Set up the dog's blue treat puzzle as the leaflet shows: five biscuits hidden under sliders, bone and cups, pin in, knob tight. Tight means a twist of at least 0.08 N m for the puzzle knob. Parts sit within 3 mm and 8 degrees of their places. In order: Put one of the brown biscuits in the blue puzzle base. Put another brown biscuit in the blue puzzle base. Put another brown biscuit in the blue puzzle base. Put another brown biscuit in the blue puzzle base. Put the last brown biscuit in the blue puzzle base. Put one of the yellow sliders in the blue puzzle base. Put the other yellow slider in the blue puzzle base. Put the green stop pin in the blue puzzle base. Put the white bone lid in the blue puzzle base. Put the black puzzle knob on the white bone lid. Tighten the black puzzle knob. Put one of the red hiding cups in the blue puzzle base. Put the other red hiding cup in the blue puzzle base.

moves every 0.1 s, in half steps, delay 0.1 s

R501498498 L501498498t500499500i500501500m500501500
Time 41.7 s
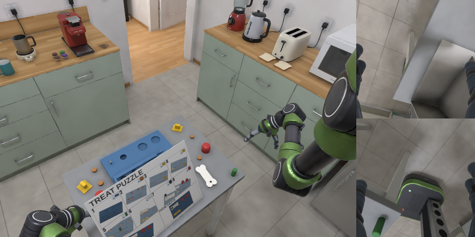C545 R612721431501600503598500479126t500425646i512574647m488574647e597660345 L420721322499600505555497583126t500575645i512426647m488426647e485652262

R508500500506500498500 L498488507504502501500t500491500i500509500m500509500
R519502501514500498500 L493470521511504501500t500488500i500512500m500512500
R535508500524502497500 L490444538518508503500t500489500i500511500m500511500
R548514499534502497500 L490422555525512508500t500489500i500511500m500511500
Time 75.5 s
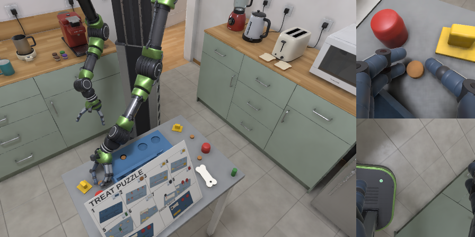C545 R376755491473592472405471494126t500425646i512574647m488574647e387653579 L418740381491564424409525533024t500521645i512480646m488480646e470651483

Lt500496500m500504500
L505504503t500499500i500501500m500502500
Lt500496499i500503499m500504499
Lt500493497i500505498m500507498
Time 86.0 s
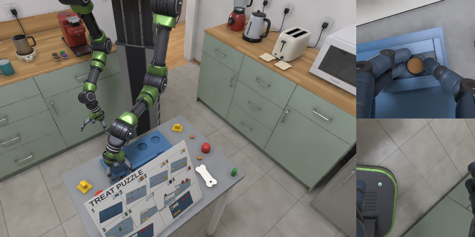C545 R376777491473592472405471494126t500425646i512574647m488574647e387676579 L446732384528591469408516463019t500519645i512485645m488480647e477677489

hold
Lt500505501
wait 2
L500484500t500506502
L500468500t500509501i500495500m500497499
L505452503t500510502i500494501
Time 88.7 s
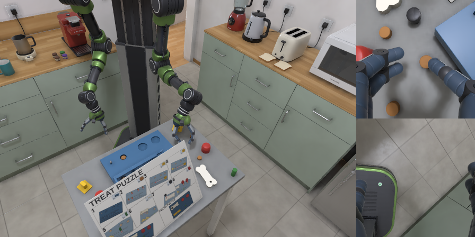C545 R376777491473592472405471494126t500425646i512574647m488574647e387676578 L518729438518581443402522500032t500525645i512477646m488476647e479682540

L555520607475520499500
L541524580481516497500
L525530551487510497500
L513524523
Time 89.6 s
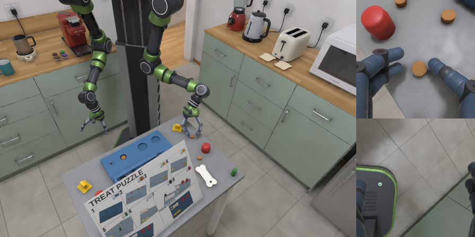C545 R376777491473592472405471494126t500425646i512574647m488574647e387676578 L528735456511571430403524509032t500525645i512477646m488476647e466680537

L496522499
L496528499
L498524501t500496500i500504500m500505499
L500518500t500495500m500506499
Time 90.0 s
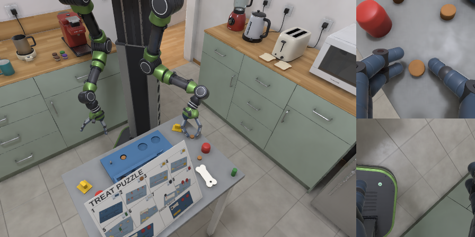C545 R376777491473592472405471494126t500425646i512574647m488574647e387676578 L527738455511571430403524509031t500525645i512477646m488476647e466680537

L500510500t500495500i500505500m500506500
Lt500495500i500505500m500505500
Lt500496500i500505500m500504500
Lt500498500i500501500m500501500
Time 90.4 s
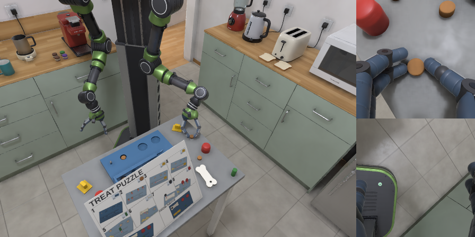C545 R376777491474592472405471494126t500425646i512574647m488574647e387676578 L527740456510570430403523509018t500518645i512483646m488483647e466680537

Lt500498499i500501499m500503499
Lt500494498i500503499m500506498
Lt500492497i500506498m500508497
L500494500502502499500
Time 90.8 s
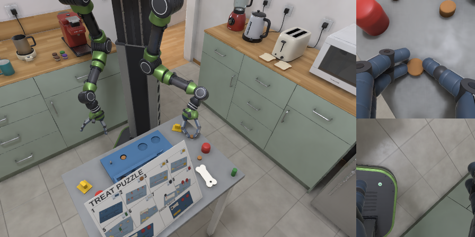C545 R376777491473592472405471494126t500425646i512574647m488574647e387676578 L527740455510571430403523509016t500517644i512485646m488483646e466680537

L493476498500504500500t500493498m500509498
L479464491500512500500t500495499i500501500m500508498
L455460481498524501500t500499500i500498501m500506498
L437466474496536501500i500497501m500506498
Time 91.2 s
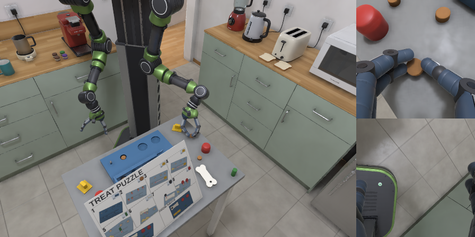C545 R376777491473592472405471494126t500425646i512574647m488574647e387676578 L525736455508571430404524513013t500516644i512489645m488483647e466680537

L425470469497542503500
L420472468497544503500
L417472469497544503500t500497499
L409472474499544502500t500496499i500501500m500506498
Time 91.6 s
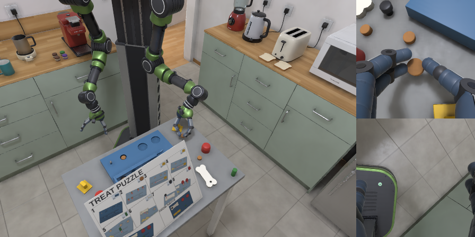C545 R376777491473592472405471494126t500425646i512574647m488574647e387676578 L512731450490570429409523535015t500517645i512487645m488483647e469680540

L402472478498546501500t500495499i500502500m500507498
L397470481500546500500t500494498i500503499m500508497
L392468485501546498500t500493498i500503499m500509497
L394476486501542498500i500503499m500510497
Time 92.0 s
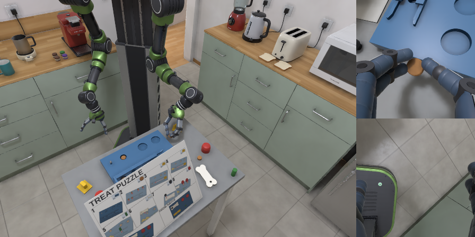C545 R376777491473592472405471494126t500425646i512574647m488574647e387676578 L495726446472570434421523557013t500516645i512488645m488483647e474680543

L404490490501536498500
L426508494502528499500t500493498m500511497
L453524497i500501500
L479528498501510502500
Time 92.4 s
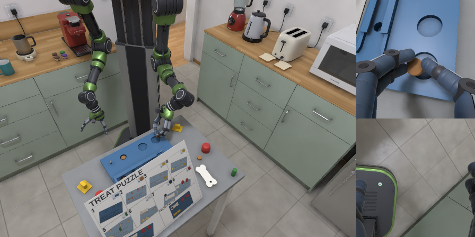C545 R376777491473592472405471494126t500425646i512574647m488574647e387676578 L480725444461571441435524572012t500515645i512491644m488483647e480681544

L492520500t500496499i500499501m500509497
Lt500499500i500496501m500506498
hold
Li500497501
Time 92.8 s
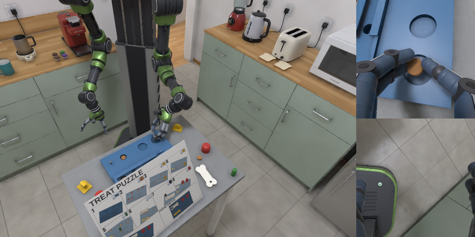C545 R376777491473592472405471494126t500425646i512574647m488574647e387676578 L478728444459571442437523574013t500516645i512489645m488483647e481681544

hold
L500502500
L500508500
L500516500
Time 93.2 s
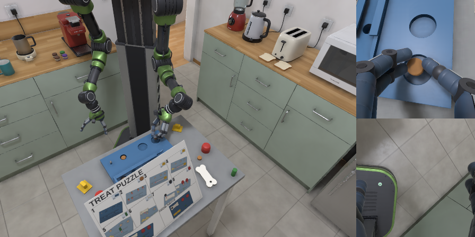C545 R376777491473592472405471494126t500425646i512574647m488574647e387676578 L478729444459571442437523574015t500517646i512487646m488483647e481681544

L500522500
L500522500t500498500m500505499
L500514500t500499500m500502500
Lt500501500i500499500m500499500
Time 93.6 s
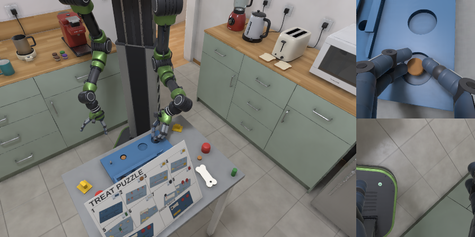C545 R376777491473592472405471494126t500425646i512574647m488574647e387676578 L478732444459571442437523574015t500517646i512487646m488483647e481681543

Lt500502500i500497500m500498500
Lt500503499i500496500m500496499
Lt500504500i500496500
Lt500502500i500496500
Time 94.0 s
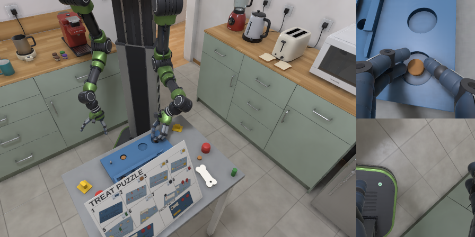C545 R376777491473592472405471494126t500425646i512574647m488574647e387676578 L478732444459571442437523574020t500520646i512484646m488481647e481681543

hold
Lt500501500i500498500
Lt500502500
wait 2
L501484502
L502470501t500505500i500496500m500497500
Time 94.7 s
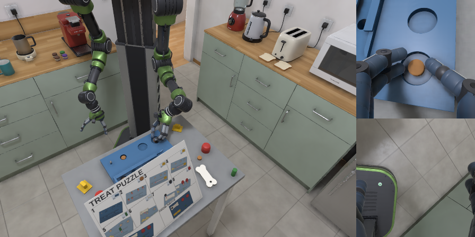C545 R376777491473592472405471494126t500425646i512574647m488574647e387676578 L478732444459571442437523574024t500521645i512481646m488479647e481681543

L514460498500494500500t500504500
L533460493498486501500t500502500m500498500
L564470484496474501500
L592482474492464502500i500499501
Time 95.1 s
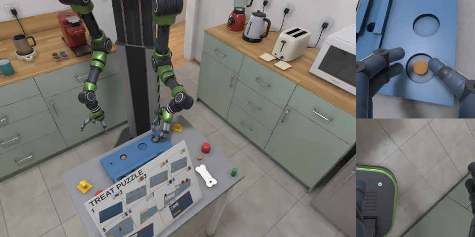C545 R376777491473592472405471494126t500425646i512574647m488574647e387676578 L481726443462570440433523571031t500525645i512477646m488476647e480681543

L610500471492456502500
L618516469492452502500
L619532471492452502500
L612542470492454502500
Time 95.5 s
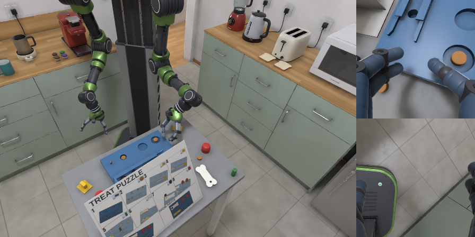C545 R376777491473592472405471494126t500425646i512574647m488574647e387676578 L497726439474568431420524554031t500525645i512476647m488476647e478682539

L587548478494464502500
L556546486496476499500
L527534494
hold
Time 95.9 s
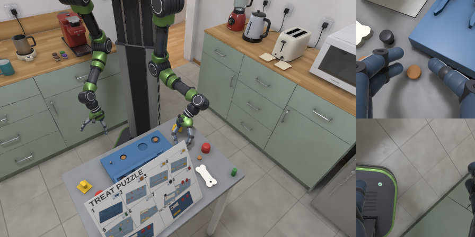C545 R376777491473592472405471494126t500425646i512574647m488574647e387676578 L514734434490565424409525534031t500525645i512476647m488476647e479683534

L502504499500498500500
hold
hold
L498510501
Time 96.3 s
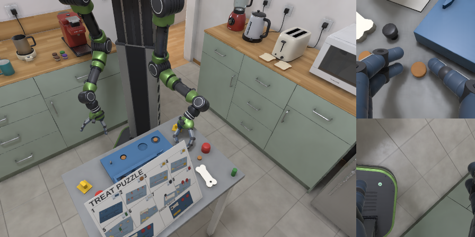C545 R376777491473592472405471494126t500425646i512574647m488574647e387676578 L514735434491564424409525532031t500525645i512476647m488476647e479683534

L496520499
L496526499
L498524499t500496500i500505500m500504500
L500516500t500495500i500506500m500505500
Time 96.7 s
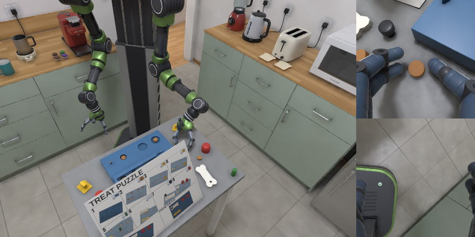C545 R376777491473592472405471494126t500425646i512574647m488574647e387676578 L514738433491564424409525532031t500525645i512476647m488476647e479683534

L501510502i500506500m500505500
L501506502t500495500i500506500m500505500
Lm500505500
Lt500501500i500502499m500501499
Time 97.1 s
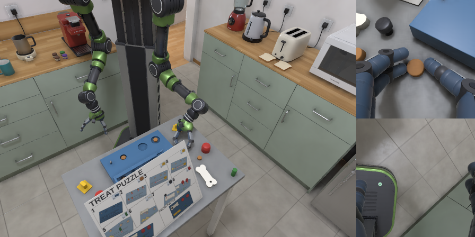C545 R376777491473592472405471494126t500425646i512574647m488574647e387676578 L514740434491564424409525532018t500518645i512484647m488482647e479683534

Lt500497499i500503499m500503499
Lt500494498i500505498m500506498
Lt500491497i500507498m500507498
L498492501m500507498
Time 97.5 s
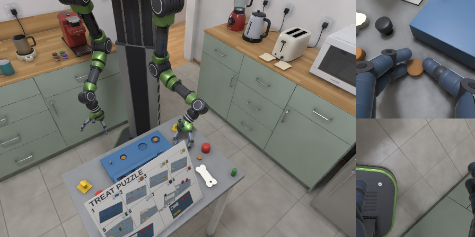C545 R376777491473592472405471494126t500425646i512574647m488574647e387676578 L514740433491564424409525532014t500517644i512488646m488483646e479683534

L492470500m500508498
L475450499500504500500t500495499
L448440498500508500500t500499500i500498501m500507498
L418442498500512500500i500497501m500506498
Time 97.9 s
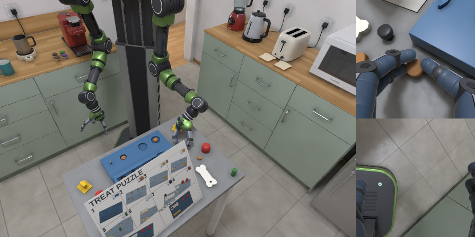C545 R376777491473592472405471494126t500425646i512574647m488574647e387676578 L510734433490565424409525534012t500516644i512492645m488483647e478682536

L396450498500514500500t500499500
L385460497498514501500t500498499
L379470497498516501500t500496499i500500499m500506498
L379480497498516501500t500495498i500501499
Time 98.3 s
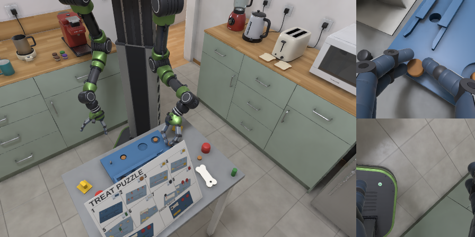C545 R376777491473592472405471494126t500425646i512574647m488574647e387676578 L492726433484565425412525541014t500517645i512489645m488483647e479681544

L376488495500518500500t500494498i500502499m500507498
L379496497501518502500t500493498i500502500m500508498
L381502496499518502500i500503499m500509497
L401510497499514502500
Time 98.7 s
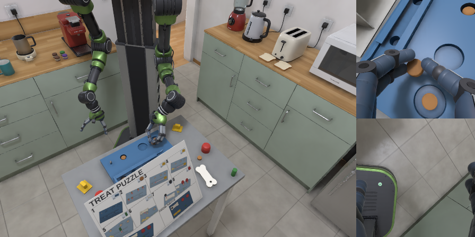C545 R376777491473592472405471494126t500425646i512574647m488574647e387676578 L474725432478565427416525548012t500515644i512491645m488483647e483680548

L431522499t500493498m500511497
L463522500500506500500i500501500m500511496
L485516500
L496506501t500497499i500498501m500508497
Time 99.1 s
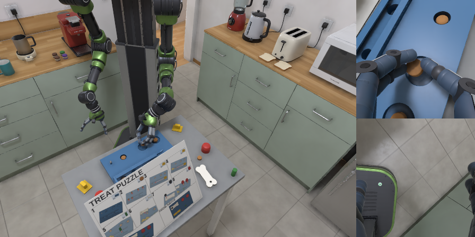C545 R376777491473592472405471494126t500425646i512574647m488574647e387676578 L462728432474565428419525552010t500515645i512493644m488483647e488680549

Lt500499500i500496502m500505499
Lt500499500
Lt500499500m500506498
L500502500
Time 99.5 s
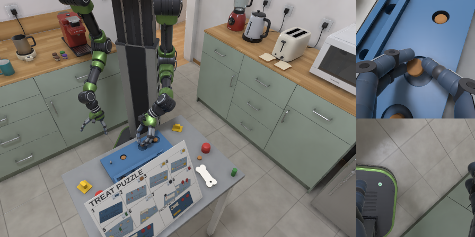C545 R376777491473592472405471494126t500425646i512574647m488574647e387676578 L462728432474565428419525553013t500517645i512490646m488483647e488680548

L498508501
L496516499m500505499
L496522499
L498522501m500503499
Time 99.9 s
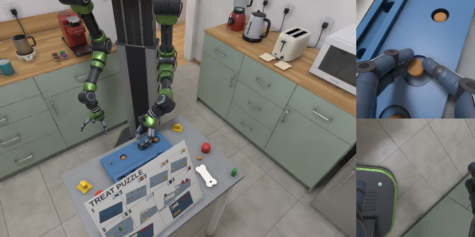C545 R376777491473592472405471494126t500425646i512574647m488574647e387676578 L461730432474565429419525553014t500517646i512489646m488483647e488680548

Lt500499500m500501500
Lt500501500i500499500m500499500
Lt500502500i500497500m500498500
L500500500t500504500i500496500m500497499
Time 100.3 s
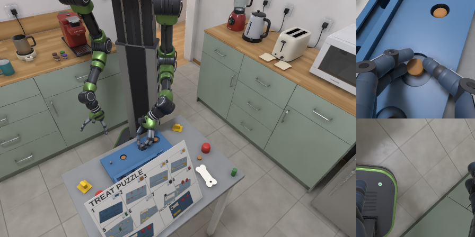C545 R376777491473592472405471494126t500425646i512574647m488574647e387676578 L461733432474565428419525553015t500518646i512489646m488482647e489680548

Lt500504500i500495500m500496499
Li500494501m500498500
Li500495500m500499500
hold
